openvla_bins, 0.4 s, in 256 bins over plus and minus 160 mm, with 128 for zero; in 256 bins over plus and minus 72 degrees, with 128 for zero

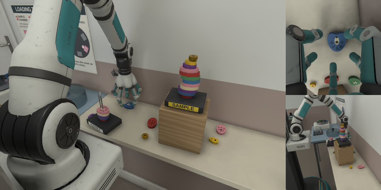R -78 24 888, 3 86 51, 98 7 -17, 76, tips 0 -46 146, 44 -14 146, 27 37 146, -28 37 146, -44 -14 146. Camera 523, -3 -86 -51

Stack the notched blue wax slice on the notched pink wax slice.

128 148 140 128 128 128 123 128 128 128 128 128 128 128 128 128 128 128 128 128 128 128
